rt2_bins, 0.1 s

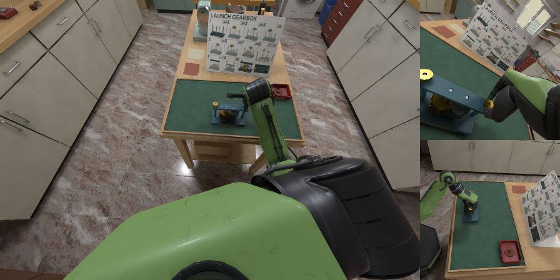R 485 -306 126, 0 -7 -100, 85 -52 4, 8, tips 14 31 124, 15 63 125, 7 44 69, -10 40 61. Base. Camera 111 -18 639, 43 -13 -89, -29 -96 0

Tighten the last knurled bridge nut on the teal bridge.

0 128 128 128 149 112 95 255 129 128 128 128 128 128 128 128 128 128 128 128 128 128 128
